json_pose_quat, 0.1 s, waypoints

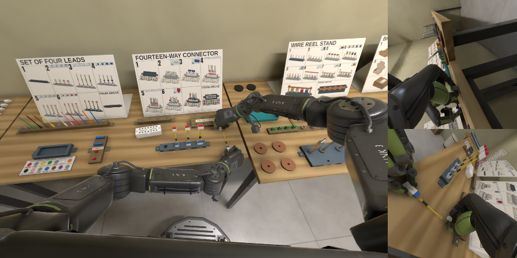R 571 -106 816, 26 4 -96, -17 99 -1, 10, tips 15 29 124, 16 64 125, 6 44 75, -10 40 66, -21 39 60. L 442 -136 813, 87 8 -49, -11 99 -3, 1, tips 15 -35 124, 16 -57 125, 7 -45 63, -10 -43 56, -22 -42 51. Base. Head 3 53. Camera 98 2 1420, 60 3 -80, 5 -100 0
{"right": {"position": [0.571, -0.106, 0.816], "rotation": [0.134, -0.085, 0.987, 0.008], "gripper": 0.010, "thumb": [0.015, 0.029, 0.124], "index": [0.016, 0.064, 0.125], "middle": [0.006, 0.044, 0.075], "ring": [-0.010, 0.040, 0.066], "little": [-0.021, 0.039, 0.060]}, "left": {"position": [0.442, -0.136, 0.813], "rotation": [0.507, -0.054, 0.860, 0.013], "gripper": 0.001, "thumb": [0.015, -0.035, 0.124], "index": [0.016, -0.057, 0.125], "middle": [0.007, -0.045, 0.063], "ring": [-0.010, -0.043, 0.056], "little": [-0.022, -0.042, 0.051]}, "base": [0.000, 0.000, 0.000], "head": [0.052, 0.919]}

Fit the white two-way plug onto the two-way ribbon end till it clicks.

{"right": {"rotation": [0.134, -0.082, 0.987, 0.030], "gripper": 0.005, "thumb": [0.015, 0.034, 0.124], "index": [0.016, 0.059, 0.125], "ring": [-0.010, 0.040, 0.065]}, "left": {"position": [0.443, -0.136, 0.813], "rotation": [0.501, -0.056, 0.863, 0.015], "gripper": 0.000, "thumb": [0.017, -0.049, 0.119], "index": [0.018, -0.043, 0.120], "middle": [0.007, -0.045, 0.064], "ring": [-0.010, -0.043, 0.057], "little": [-0.021, -0.041, 0.052]}, "head": [0.050, 0.914]}
